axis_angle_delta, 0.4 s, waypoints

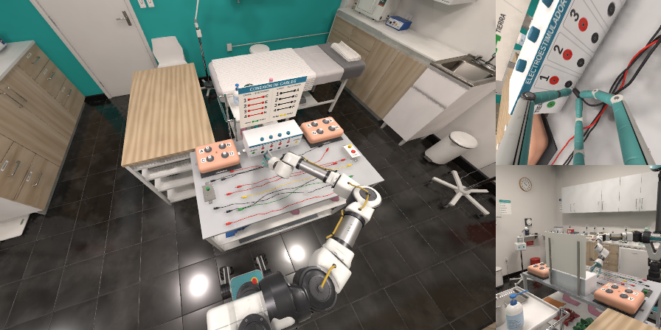R 756 -324 41, 77 2 -63, -63 -2 -77, 15, tips 0 -23 200, 8 5 200, -7 6 201. Base. Camera 150 -29 969, 53 -14 -84, -27 -96 0

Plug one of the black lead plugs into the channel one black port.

position: 1.0 0.1 0.0; rotation: 0.00 -0.97 -0.24 2.1; gripper: 0.0; thumb: 0.0 0.0 0.0; index: -0.5 0.1 -0.1; middle: 0.5 -0.2 -0.2
